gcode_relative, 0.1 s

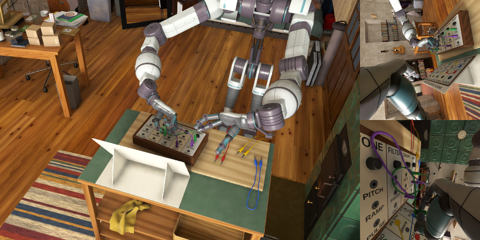R 816 -252 956, 82 27 -51, -31 95 1, 0, tips 24 43 133, 28 70 136, 9 57 78. L 993 13 1184, 66 -53 -53, 63 78 0, 119, tips 21 14 152, 30 -130 154, 6 -130 154. Base. Camera 1869 211 2044, -71 -26 -66, -38 92 4

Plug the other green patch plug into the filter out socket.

T1 G91 G1 X-0.6 Y0.0 Z-6.3 A1.0 B1.2 C0.0 S0.0
